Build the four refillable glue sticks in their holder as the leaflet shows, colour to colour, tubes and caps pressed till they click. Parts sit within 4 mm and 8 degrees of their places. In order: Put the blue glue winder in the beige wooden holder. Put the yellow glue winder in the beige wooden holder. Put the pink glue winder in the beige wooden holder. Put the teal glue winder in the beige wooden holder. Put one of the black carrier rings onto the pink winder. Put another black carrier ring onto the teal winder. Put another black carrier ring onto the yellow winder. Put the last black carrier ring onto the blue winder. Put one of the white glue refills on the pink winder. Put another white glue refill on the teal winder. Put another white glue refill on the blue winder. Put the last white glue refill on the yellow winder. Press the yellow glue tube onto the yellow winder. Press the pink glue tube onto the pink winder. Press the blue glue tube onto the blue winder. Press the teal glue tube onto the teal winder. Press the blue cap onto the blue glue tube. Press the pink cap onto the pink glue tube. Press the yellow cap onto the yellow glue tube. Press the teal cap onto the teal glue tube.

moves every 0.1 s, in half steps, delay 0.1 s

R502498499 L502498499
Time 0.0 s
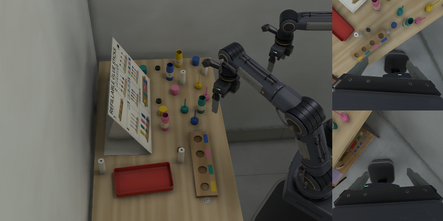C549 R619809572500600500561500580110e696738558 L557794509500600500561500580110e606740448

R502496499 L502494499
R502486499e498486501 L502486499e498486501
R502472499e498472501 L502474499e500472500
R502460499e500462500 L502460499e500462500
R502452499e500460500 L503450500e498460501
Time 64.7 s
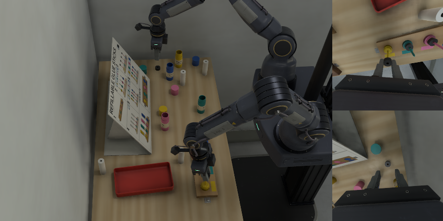C549 R495837615500600500512500599041e558731605 L541835453525597493528500596022e577717448

R502588499 L502572499
R502568499 L502556499
R503544500 L503528500
R503518500 L503508500
hold
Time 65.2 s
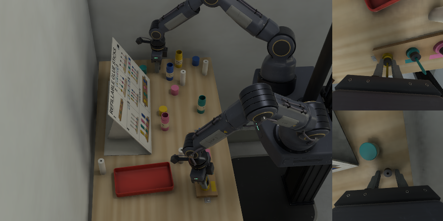C549 R495856615500600500512500599041e551742606 L541847453525597493528500596022e569725448

R500498500
R500498500500500500460 L502502499500500500520
R502498499500500500460
R502498499500500500460
hold
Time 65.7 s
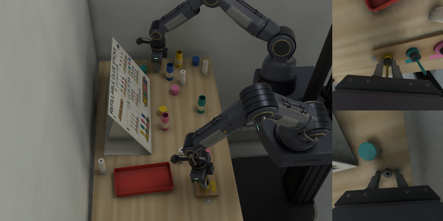C549 R495856615500600500512500599040e551743606 L541848453525597493528500596028e569725448

R502498499500500500467
hold
R503494500 L503492500
R503468497 L499468498
R505438493 L493440498500498503500
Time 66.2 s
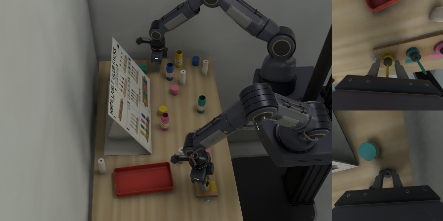C549 R495855615500600500512500599023e551742606 L541847453525597493528500596042e569725448

R510414481500498500500 L481420493500494506500
R515406469500496500500 L466412487502490509500
R521410451500494500500e540440482 L445418481503486513500
R526422435499494498500e540446479 L427430476503482516500
R532436420499492498500e535450470 L414442470503478519500
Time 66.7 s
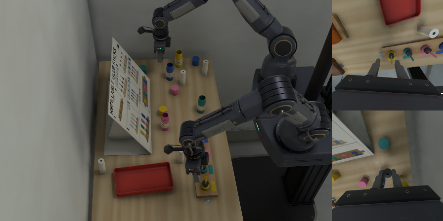C549 R498832607499600500509500600023e560727603 L531825449517598496520501598042e579716447

R537452411502492499500e531456466 L412454470503478521500
R539468404502492499500 L427466476503482519500
R541480400500490500500 L445474481502486514500
R540490403500490500500 L466482487501490510500
R544496400499490498500 L478488493501494507500
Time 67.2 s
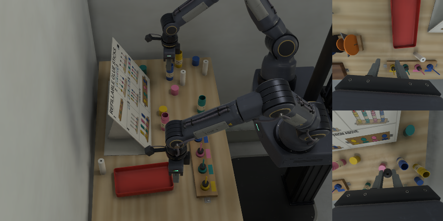C549 R508822581500600501501499600023e569716594 L511815443502600500503500600042e579718446

R541498400497490500500 L489494496
R539500401498490501500
R541502400500490500500
R542502401500490500500
R540502403500490500500
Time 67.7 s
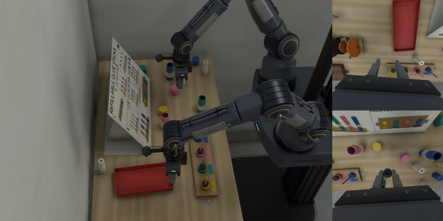C549 R519823554500600500491500600023e571712583 L509814442500600500501500600042e578718445

R541502400499490498500
R541502400499490498500
R541504400500490500500
R542508401498492501500
R540510405498492501500
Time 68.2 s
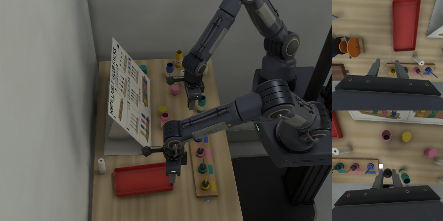C549 R530824526500600501482499598023e571712568 L509814442500600500501500600042e578718446

R532512423500492500500
R524514442500494500500
R517514464497496500500
R510512481
R505508493
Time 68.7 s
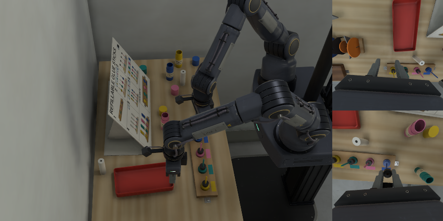C549 R537828509500600500477500597023e571715555 L509814442500600500501500600042e578718445

R503506497500500500500
hold
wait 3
R503498503
R502500506 L502498506
hold
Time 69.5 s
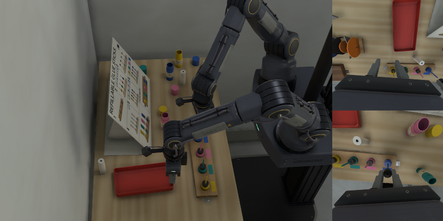C549 R537829508500600500477500597023e570715554 L509814442500600500501500600042e578718445

hold
hold
R503510503
R503522503
R501532502
